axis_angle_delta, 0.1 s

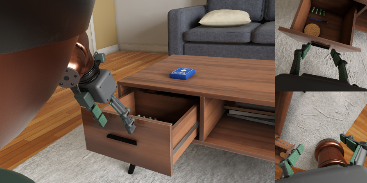R 509 7 659, 0 0 -100, 0 -100 0, 138. L 246 496 395, 33 34 -88, 71 -70 -1, 84. Camera 177 -156 713, 19 92 -33, 97 -23 -6

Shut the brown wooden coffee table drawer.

right position: 0.0 0.0 0.0; rotation: -0.94 0.34 0.04 0.1
left position: 0.0 0.1 -0.8; rotation: -0.72 0.55 0.42 0.1
